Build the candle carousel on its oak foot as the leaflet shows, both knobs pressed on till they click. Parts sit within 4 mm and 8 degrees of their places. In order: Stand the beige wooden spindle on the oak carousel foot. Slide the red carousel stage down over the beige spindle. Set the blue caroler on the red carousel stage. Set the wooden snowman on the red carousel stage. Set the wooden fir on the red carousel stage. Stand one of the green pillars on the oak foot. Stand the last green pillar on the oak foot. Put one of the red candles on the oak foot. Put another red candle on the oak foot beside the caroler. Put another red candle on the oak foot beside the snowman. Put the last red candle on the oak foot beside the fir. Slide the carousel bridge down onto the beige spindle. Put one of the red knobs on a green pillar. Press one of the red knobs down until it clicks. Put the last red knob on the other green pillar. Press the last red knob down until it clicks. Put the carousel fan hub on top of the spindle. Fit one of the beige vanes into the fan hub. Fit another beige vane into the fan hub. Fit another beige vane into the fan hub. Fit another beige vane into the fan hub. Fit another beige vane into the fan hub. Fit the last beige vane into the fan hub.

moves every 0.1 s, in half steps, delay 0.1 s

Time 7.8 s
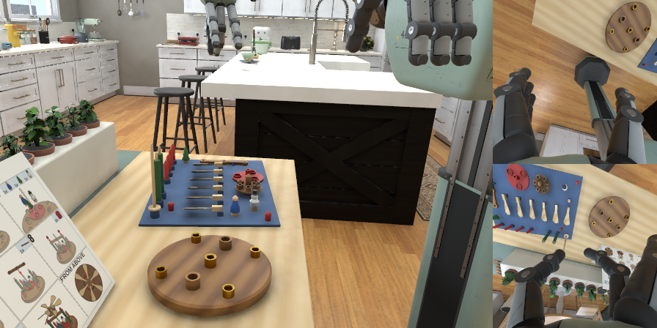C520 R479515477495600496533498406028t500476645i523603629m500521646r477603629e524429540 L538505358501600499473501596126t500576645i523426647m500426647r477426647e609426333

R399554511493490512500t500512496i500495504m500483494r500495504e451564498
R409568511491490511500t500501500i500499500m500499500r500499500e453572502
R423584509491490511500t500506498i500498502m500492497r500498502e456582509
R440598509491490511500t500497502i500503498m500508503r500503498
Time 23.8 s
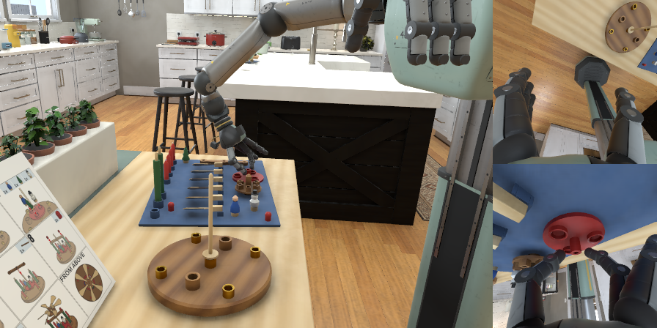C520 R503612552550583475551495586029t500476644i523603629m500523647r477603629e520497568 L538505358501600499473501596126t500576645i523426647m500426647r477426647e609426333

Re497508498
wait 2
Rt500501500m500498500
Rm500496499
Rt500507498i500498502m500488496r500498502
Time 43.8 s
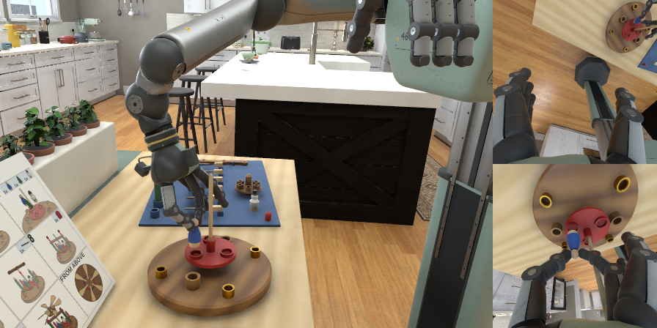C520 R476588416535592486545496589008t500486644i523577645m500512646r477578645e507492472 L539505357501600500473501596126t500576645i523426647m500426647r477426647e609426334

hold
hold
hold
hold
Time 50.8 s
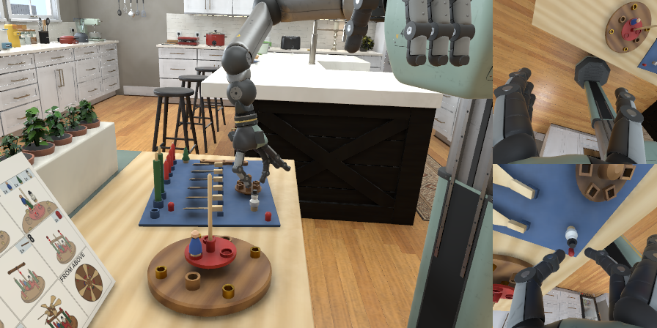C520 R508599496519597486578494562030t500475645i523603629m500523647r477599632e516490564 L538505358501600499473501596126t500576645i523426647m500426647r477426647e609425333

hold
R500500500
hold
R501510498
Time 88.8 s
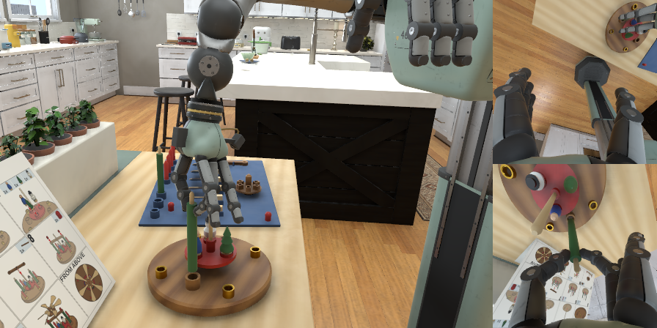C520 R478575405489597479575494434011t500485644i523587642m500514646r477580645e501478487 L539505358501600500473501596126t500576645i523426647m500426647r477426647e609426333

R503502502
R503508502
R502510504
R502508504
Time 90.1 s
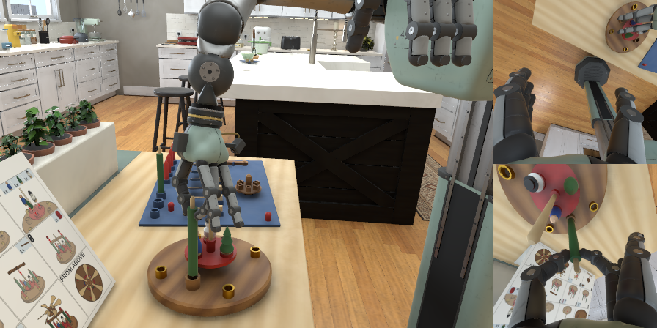C520 R478577405489597479575494434011t500485644i523587642m500514646r477580645e501479487 L538505358501600500473501596126t500576645i523426647m500426647r477426647e609426333

hold
hold
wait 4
R502504501t500523489m500464478
R503510500
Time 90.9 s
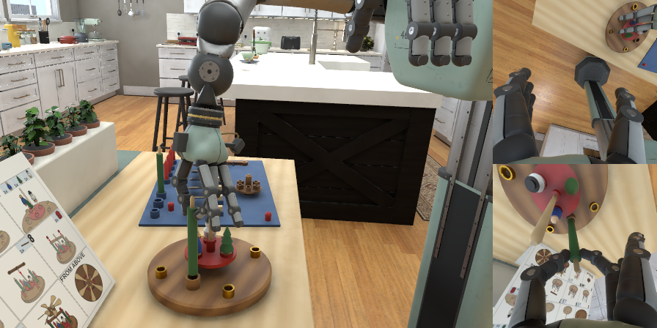C520 R478577405489597479575494434011t500485644i523587642m500514646r477580645e501479488 L538505358501600500473501596126t500576645i523426647m500426647r477426647e609426333

R503512500
R502510501
hold
hold
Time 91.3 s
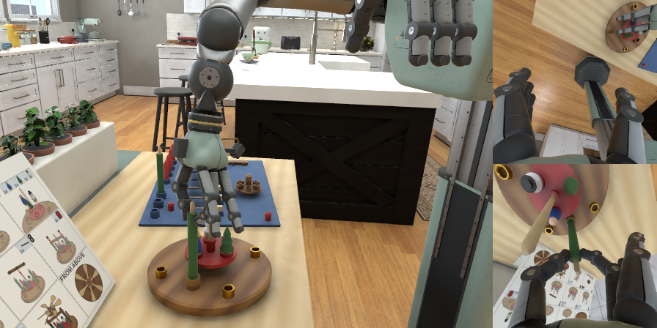C520 R478580405489597479575494434011t500485644i523587642m500514646r477580645e501481487 L538505358501600500473501596126t500576645i523426647m500426647r477426647e609426333

hold
hold
hold
R502510501
R503518502499500502500
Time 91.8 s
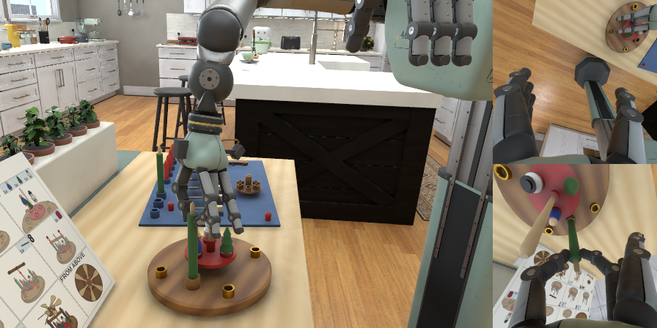C520 R478580405489597479575494434011t500485644i523587642m500514646r477580645e501481487 L539505358501600500473501596126t500576645i523426647m500426647r477426647e609426333

R503518502
R500512503t500517493m500472486
Rt500506498i500501500m500490496
R502500504t500499500m500500501
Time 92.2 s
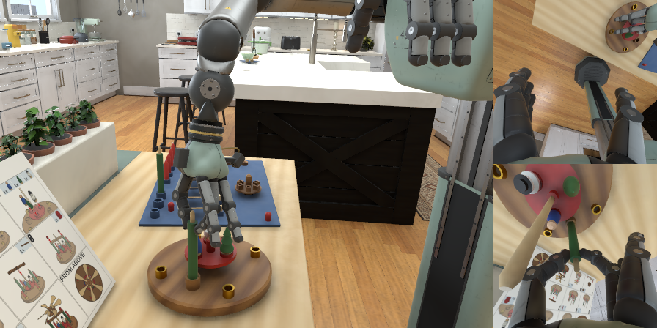C520 R478584405489597478575494434011t500485644i523587642m500514646r477580645e501483486 L538505358501600500473501596126t500576645i523426647m500426647r477426647e609426333

Rm500501500
Rt500499500
Ri500498501m500500499
Rt500497500i500499501m500502500r500501499
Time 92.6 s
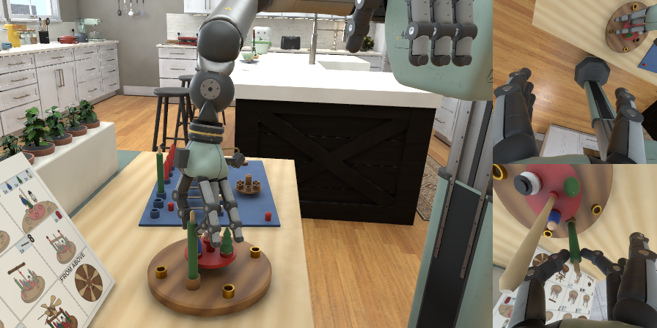C520 R478584405489597478575494434015t500483644i523587641m500516646r477580645e501484487 L538505358501600500473501596126t500576645i523426647m500426647r477426647e609426333

Rt500496500m500503500
hold
Ri500507495m500502500r500510494
Ri500511492r500515491
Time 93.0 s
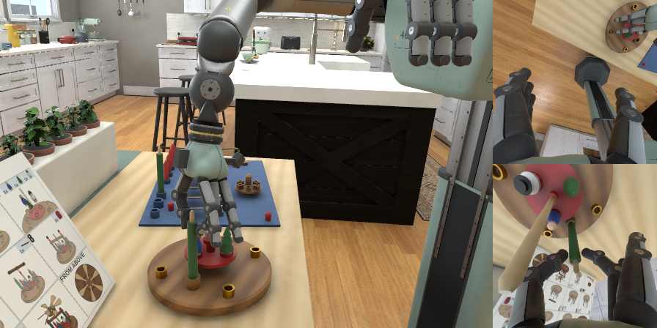C520 R478584405489597478575494434021t500480644i523586642m500519646r477581644e501484487 L539505358501600500473501596126t500576645i523426647m500426647r477426647e609426333

Rt500499500i500508494m500501500r500516490
Ri500512491m500501500r500513491
Rr500508493
Rr500505495
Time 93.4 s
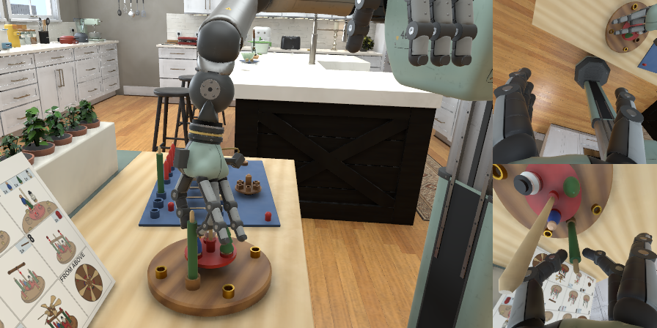C520 R478584405489597478575494434023t500479644i523595636m500520646r477598633e501484487 L538505358501600500473501596126t500576645i523426647m500426647r477426647e609426333

R500494503t500497500i500506494m500502500r500503497
R500478503t500496500i500504496m500504500
R503458502m500503500
R502436504i500502498e500462507
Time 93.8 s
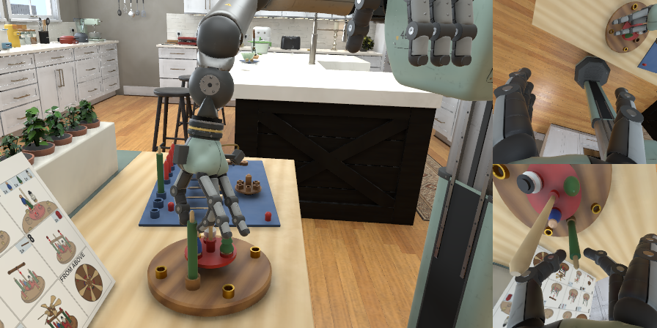C520 R478581405489597478575494434028t500476644i523599632m500522646r477602629e501483487 L538505358501600500473501596126t500576645i523426647m500426647r477426647e609426333

R500420507e500450513
R493404522e501440526
R488400541i500502498e500438543
R478420571
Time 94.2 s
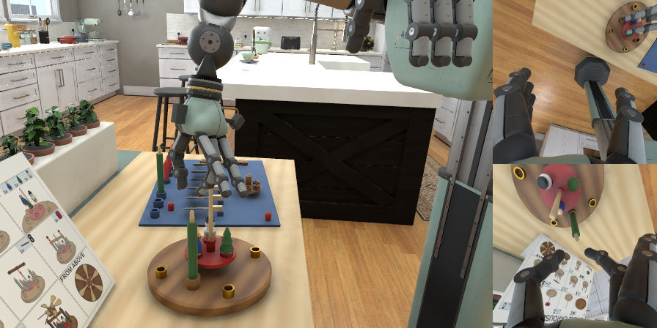C520 R477563408488597478575494434030t500475644i523598633m500523647r477602629e501472491 L539505358501600500473501596126t500576645i523426647m500426647r477426647e609426333

R469452597
R463484608i500503498
R462508612
R464522613i500504497e503508585
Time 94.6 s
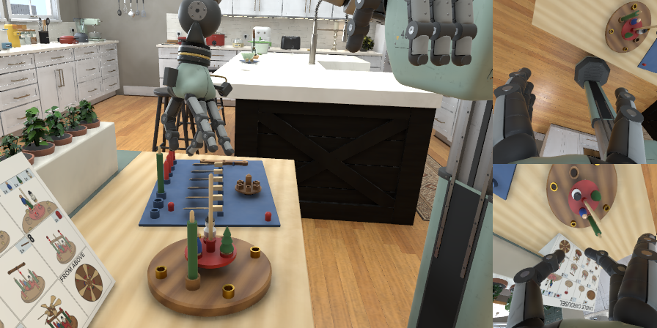C520 R470555428489597478575494434031t500475644i523597634m500523647r477602629e500465510 L538505358501600500473501596126t500576645i523426647m500426647r477426647e609426333

R463524610i500505496
R463524610503500500500
R464524613
R464524613
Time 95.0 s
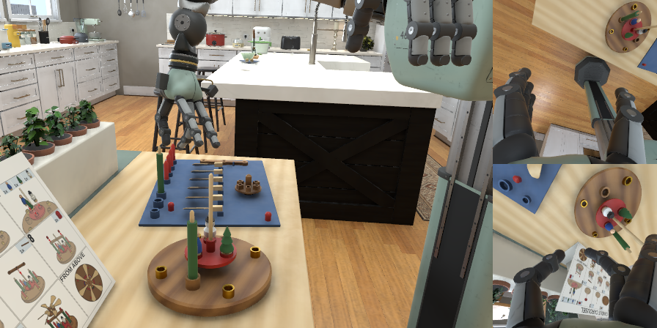C520 R462560453489597479575494434031t500475644i523602630m500523647r477602629e501467529 L538505358501600500473501596126t500576645i523426647m500426647r477426647e609426333

R462526612e519510565
R462526612
R462524612
R465524612
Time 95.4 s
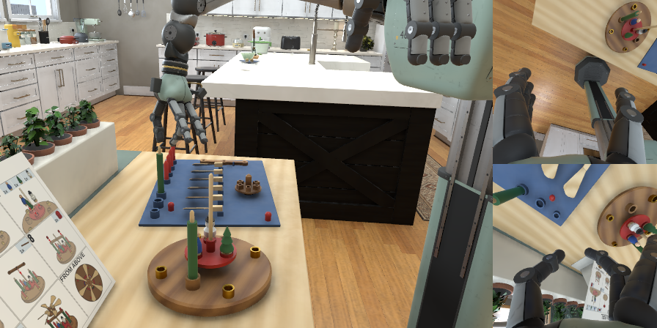C520 R453566477489597479575494434031t500475644i523603629m500523647r477602629e506470544 L538505358501600500473501596126t500576645i523426647m500426647r477426647e609426333

R465524612
R465522604502500501500e514510528
R468520594e509504517
R475516572e504508508
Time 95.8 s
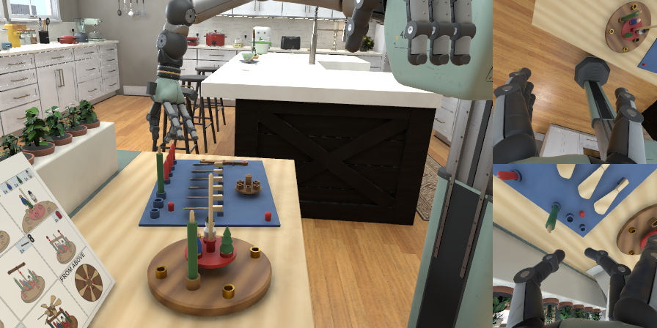C520 R445571500489597479575494434031t500475644i523603629m500523647r477602629e510473554 L538505358501600499473501596126t500576645i523426647m500426647r477426647e609426333

R486512547
R495508524
R500504507
hold
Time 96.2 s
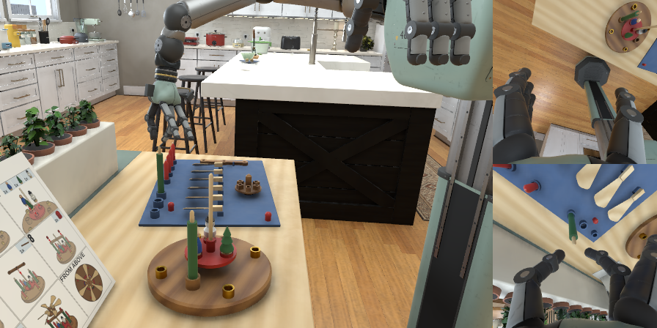C520 R442574509489597479575494434031t500475644i523603629m500523647r477602629e511474557 L538505358501600499473501596126t500576645i523426647m500426647r477426647e609426333

hold
hold
R503498500
hold
R504498498
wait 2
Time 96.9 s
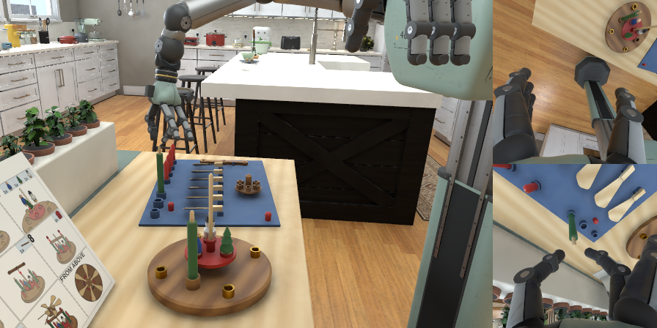C520 R442575509489597479575494434031t500475644i523603629m500523647r477602629e511475557 L538505358501600499473501596126t500576645i523426647m500426647r477426647e609426333

hold
R504512498501500498500
R504528498
R504538498
R504540498
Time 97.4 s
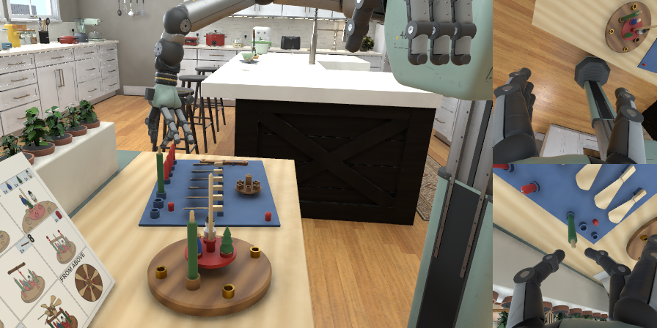C520 R442578509490597480575494434031t500475644i523603629m500523647r477602629e510476555 L538505358501600499473501596126t500576645i523426647m500426647r477426647e609426333

R503538500e493532492
R503532500e495532494
R503518500
R503506500
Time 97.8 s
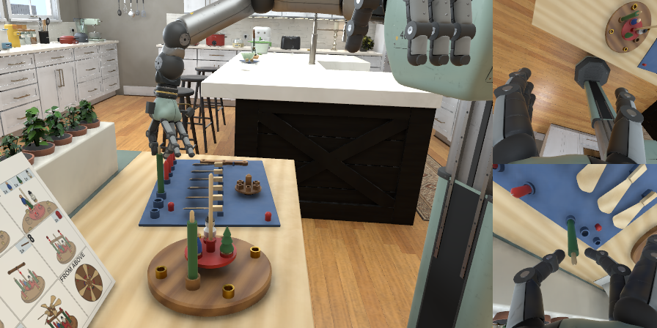C520 R442586509490597480575494434031t500475644i523603629m500523647r477602629e510482555 L538505358501600499473501596126t500576645i523426647m500426647r477426647e609426333

R503500500
hold
Rm500498500
Rt500501500m500497499
Rt500508498i500497502m500487496r500497503
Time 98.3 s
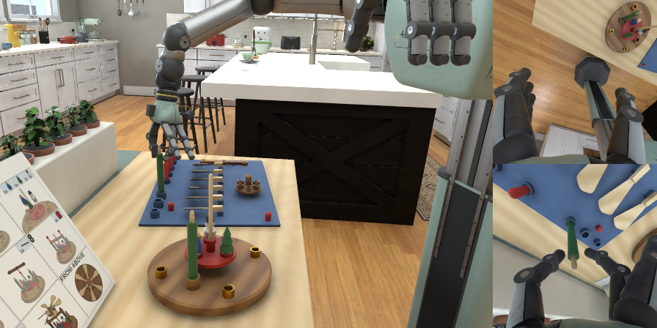C520 R442587509490597480575494434030t500475644i523603629m500522646r477602629e509483554 L538505358501600499473501596126t500576645i523426647m500426647r477426647e609426333

Rt500502500i500499500m500499500r500501500
Rt500504499i500499501m500494498r500499501
Rt500499501i500502498m500505502r500501499
Rr500501499
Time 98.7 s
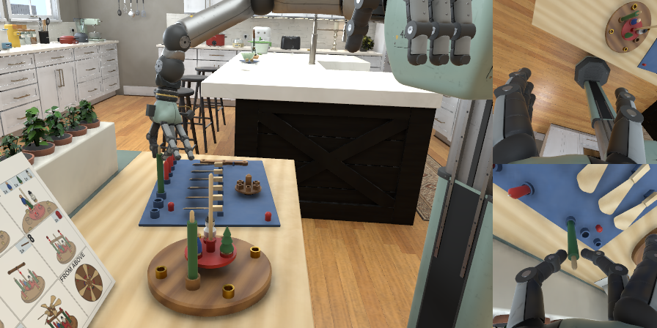C520 R442587509490597480575494434020t500479644i523602630m500516645r477601631e509483554 L538505358501600499473501596126t500576645i523426647m500426647r477426647e609426333

hold
hold
R500500503
R500502503t500501500m500499500
Rt500504500m500496500r500501499
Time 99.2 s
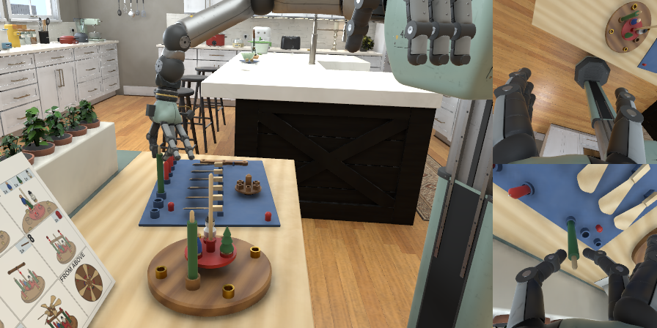C520 R442587509490597480575494434025t500478645i523602629m500520646r477601630e509483554 L538505358501600499473501596126t500576645i523426647m500426647r477426647e609426333

R500498500
Rt500504500m500496500
R503498500t500504500m500496500
Rt500504500m500496500r500502498
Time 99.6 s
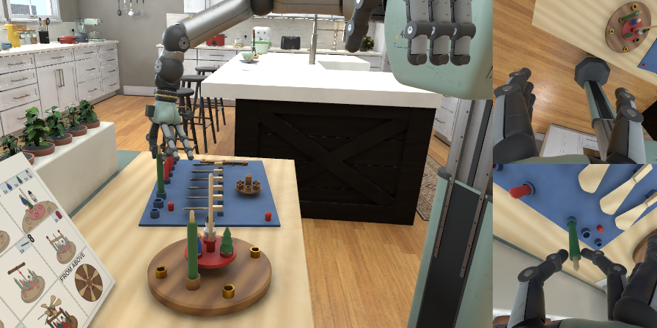C520 R442588509490597480575494434019t500481644i523602629m500517646r477601631e509483554 L538505358501600499473501596126t500576645i523426647m500426647r477426647e609426333

Rt500499500m500499500
Rt500510496i500499501m500483493r500501499
Rt500520490i500497503m500468482r500498502
Rt500527486i500495504m500462475r500495504
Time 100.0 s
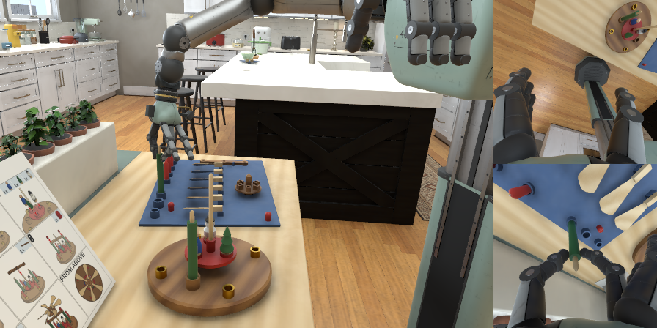C520 R442588509490597480575494434014t500482645i523602629m500514646r477600632e509483554 L538505358501600499473501596126t500576645i523426647m500426647r477426647e609426333

Ri500494505m500464477r500493505
Ri500494505m500463477r500493505
Rt500526486i500494505m500463476r500493505
Ri500493505r500493504
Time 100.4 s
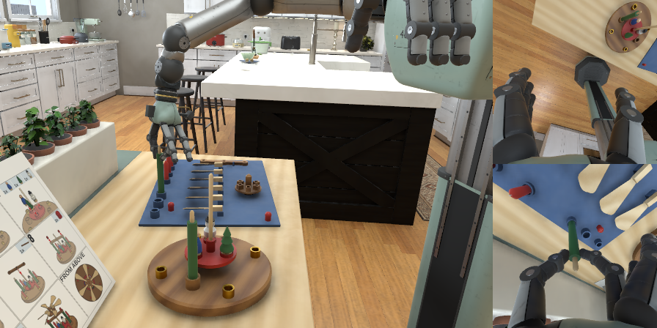C520 R442588509490597480575494434011t500484644i523597633m500513645r477594636e509483554 L538505358501600499473501596126t500576645i523426647m500426647r477426647e609426333

Rt500526487i500493504r500493504
R502496501i500493504r500495503
R502482501i500493504r500494503
R503466500i500493504
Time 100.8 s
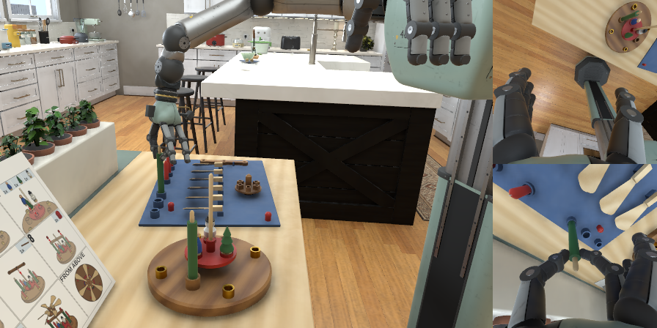C520 R442588509490597480575494434011t500484644i523588639m500513645r477585642e509483554 L538505358501600499473501596126t500576645i523426647m500426647r477426647e609426333

R505452496
R511446489i500494503r500496502
R528444463
R546450437
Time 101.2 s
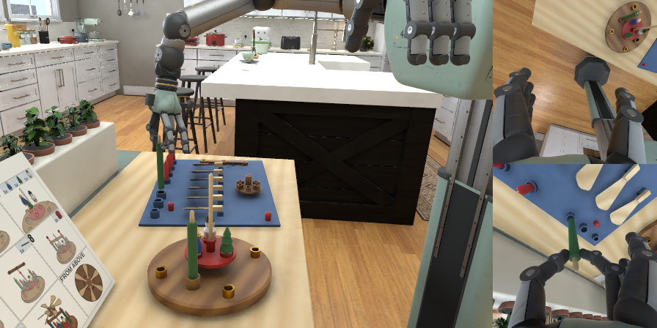C520 R443579508489597479575494434011t500484644i523581643m500513645r477580644e511479556 L538505358501600499473501596126t500576645i523426647m500426647r477426647e609426333

R558464418
R565478409501500498500e489486479
R567490405e483488469
R567494405e479494459
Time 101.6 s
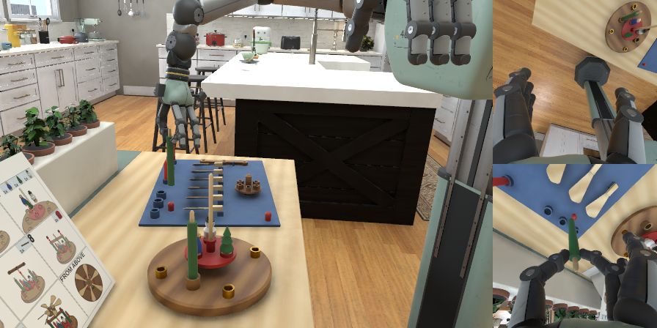C520 R454571492490597480575494434011t500484644i523579644m500513645r477578645e511475556 L538505358501600499473501596126t500576645i523426647m500426647r477426647e609426333

R567496405
R567496405500500500500
R568496408
R569496407e474496435
